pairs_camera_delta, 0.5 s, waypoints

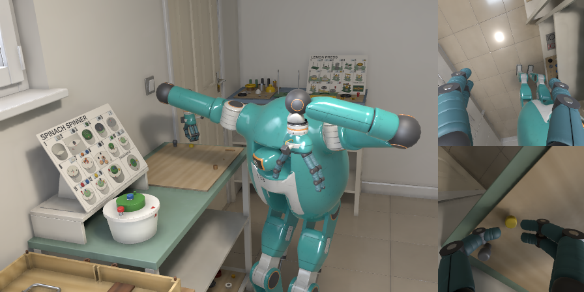R -144 -30 2317, 6 94 35, 48 28 -83, 29, tips 0 -24 129, 12 22 130, -12 22 130. L 231 99 1319, 5 94 33, -76 -18 62, 126, tips 0 75 145, 12 -74 147, -12 -74 147. Base. Camera 775, -5 -94 -33

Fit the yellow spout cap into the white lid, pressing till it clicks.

R: position x=+2 y=+32 z=+11 grip=+1 thumb thumb_x=+0 thumb_y=+0 thumb_z=+0 index index_x=+0 index_y=+0 index_z=+0 middle middle_x=+0 middle_y=+0 middle_z=+0 | L: position x=+0 y=+0 z=+0 | base forward=+0 left=+0 turn_left=+0.0
